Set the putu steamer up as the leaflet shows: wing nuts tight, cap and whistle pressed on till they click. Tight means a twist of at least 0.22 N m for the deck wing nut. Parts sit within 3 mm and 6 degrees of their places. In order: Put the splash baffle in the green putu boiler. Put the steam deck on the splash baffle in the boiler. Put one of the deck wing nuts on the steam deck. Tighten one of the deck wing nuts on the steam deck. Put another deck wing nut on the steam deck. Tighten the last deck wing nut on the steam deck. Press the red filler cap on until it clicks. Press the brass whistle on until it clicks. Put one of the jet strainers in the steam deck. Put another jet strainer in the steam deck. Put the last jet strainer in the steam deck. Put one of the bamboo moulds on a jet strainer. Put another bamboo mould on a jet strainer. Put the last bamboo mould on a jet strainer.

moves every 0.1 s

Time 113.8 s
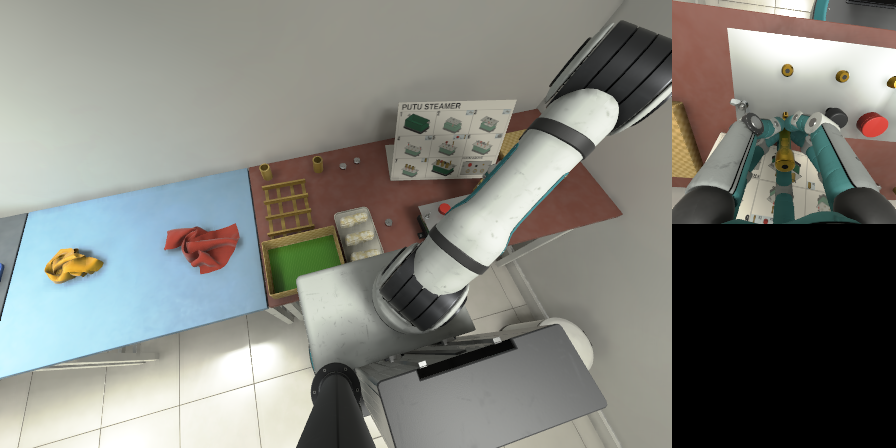C564 R627691371500600499416500555010t500488646i513496646m508512647r492511646l488496647e581552323

Ri471510476m479472473l532510473
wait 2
R498504500501500500500
R497509500
R498509500
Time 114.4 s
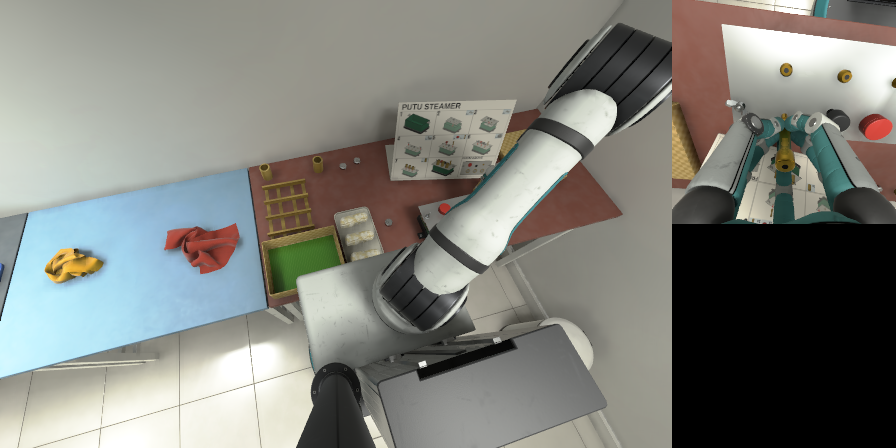C564 R627694371500600500416500555010t500488646i513496646m508512647r492511646l488496647e581553323

R499507500
R499506499
R499504499
R500501499
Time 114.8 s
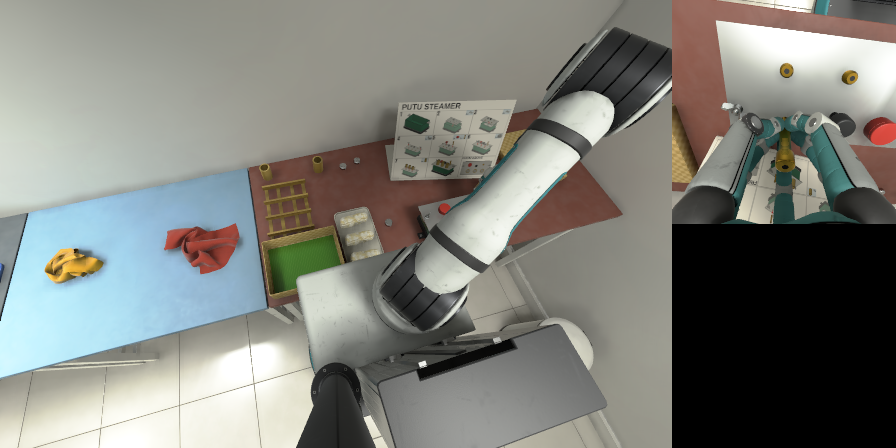C564 R627697371500600500416500555010t500488646i513496646m508512647r492511646l488496647e582555325

R499500499
hold
R499499499
hold
R499502499
R499505499
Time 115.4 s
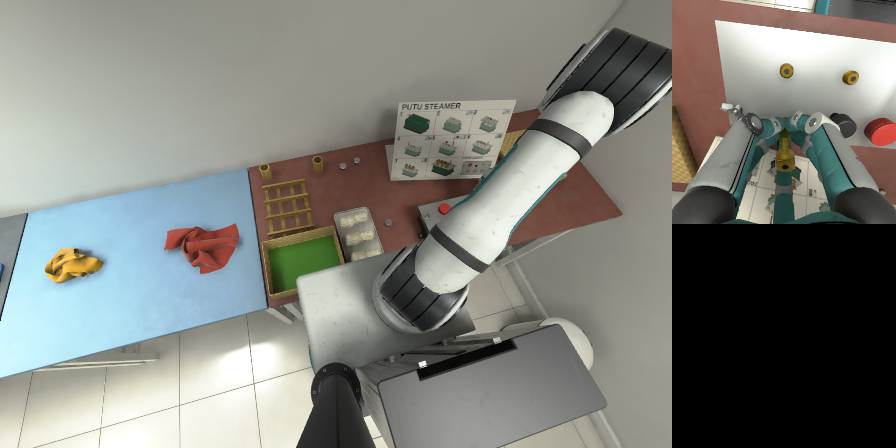C564 R627697371500600500416500555010t500488646i513496646m508512647r492511646l488496647e582555325

R499507499
R499507499
R499507499
R499509499
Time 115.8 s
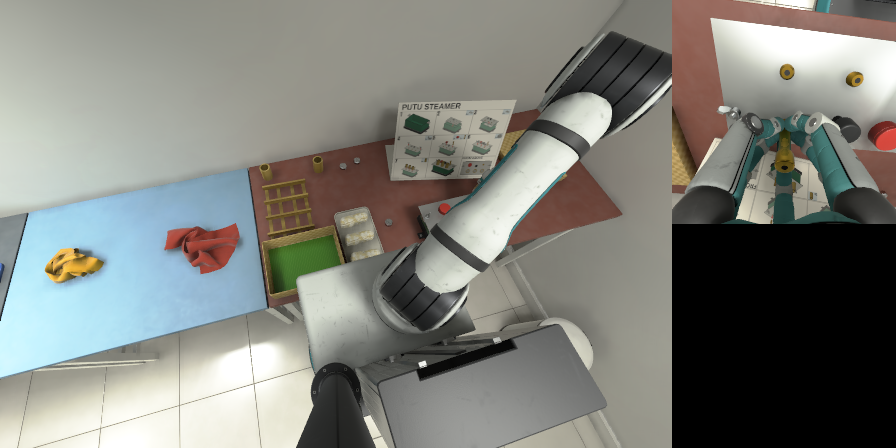C564 R627699372500600501416500555010t500488646i513496646m508511647r492511646l489496647e584556326

R498509499
hold
hold
R498502500
R498497499
